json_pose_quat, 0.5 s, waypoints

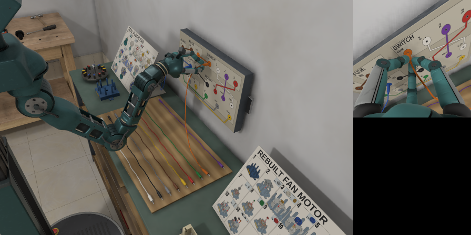R 688 -13 1218, 96 -14 -23, -27 -49 -83, 3, tips 0 -16 152, 6 3 152, -6 3 152. Base. Camera 121 -834 1766, 38 67 -63, 88 -48 2
{"arm": {"position": [0.688, -0.013, 1.218], "rotation": [0.264, -0.654, 0.431, -0.562], "gripper": 0.003, "thumb": [0.000, -0.016, 0.152], "index": [0.006, 0.003, 0.152], "middle": [-0.006, 0.003, 0.152]}, "base": [0.000, 0.000, 0.000]}

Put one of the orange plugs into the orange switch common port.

{"arm": {"position": [0.702, -0.013, 1.216], "rotation": [0.264, -0.654, 0.432, -0.562], "gripper": 0.026, "thumb": [0.000, 0.010, 0.136], "index": [-0.024, -0.014, 0.125], "middle": [0.024, -0.014, 0.125]}}
